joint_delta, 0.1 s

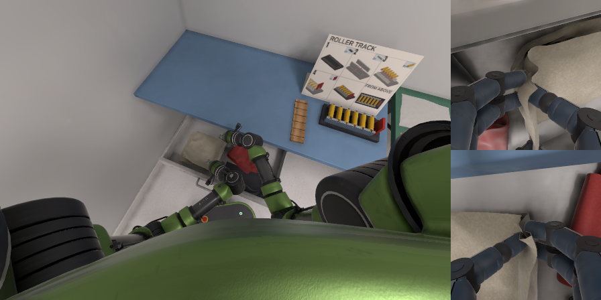R joints -9 -9 100 47 -50 105, 512 -81 753, 37 14 -92, -44 -85 -30, 0, tips 0 -7 142, 12 7 144, -12 8 145. L joints -62 -8 98 -63 -97 -74, 372 5 754, 41 11 -91, 64 67 37, 0, tips 0 6 141, 12 -8 144, -12 -8 144. Torso joints 601. Base. Head -9 66. Camera 91 -9 1584, 40 -6 -91, -15 -99 0

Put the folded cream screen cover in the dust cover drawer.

R506495497512503484501t500521487i500483491m500482491 L494503491501497508500t500481489i500518491m500516493 B500500500
